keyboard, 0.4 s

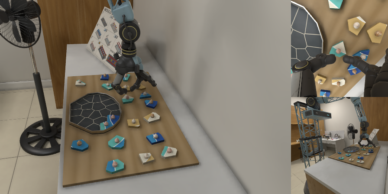R -42 554 897, 1 100 0, 78 -1 62, 17, tips 0 -21 158, 30 124 157, 0 19 160, -30 124 157. Base. Camera 615, 3 54 84, 100 -6 0

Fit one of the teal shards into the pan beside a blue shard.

> f2 w1
